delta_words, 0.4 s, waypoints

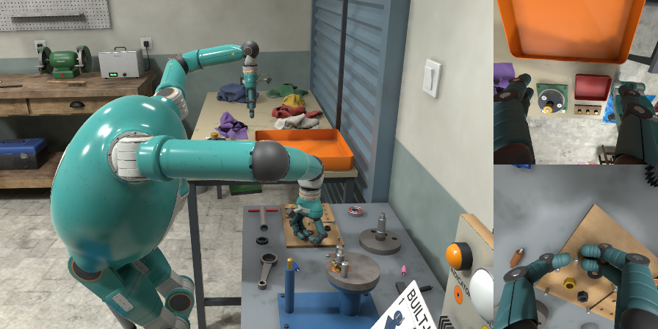R 166 712 1116, 0 100 0, -62 0 78, 13, tips 0 -16 129, 12 14 131, -12 14 131. L 8 473 1719, 1 100 0, 1 0 -100, 126, tips 0 75 145, 12 -74 147, -12 -74 147. Base. Camera 726, -1 38 92, 100 2 0

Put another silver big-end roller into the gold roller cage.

R right 0 tipaway 0 close 10t500505500i500495500m500495500 L right 0 B500500500
